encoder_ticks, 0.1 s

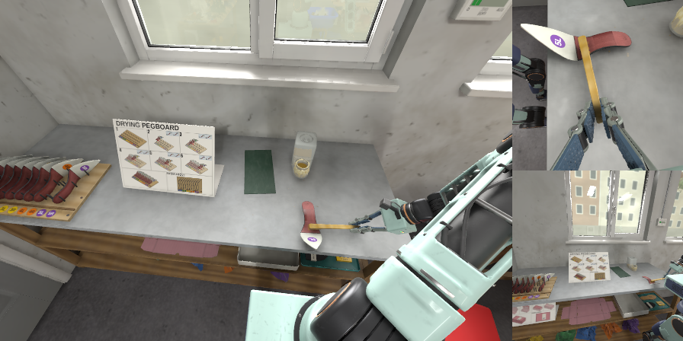R joints 47 54 1 105 38 47 4, 388 -190 38, 13 53 -84, 98 6 19, 13. Torso joints 408. Base. Head 6 49. Camera -2 142 762, 66 7 -75, 10 -99 0
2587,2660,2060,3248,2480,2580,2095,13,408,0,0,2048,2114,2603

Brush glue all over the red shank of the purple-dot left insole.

2578,2643,2074,3290,2496,2549,2091,9,408,0,0,2048,2112,2602
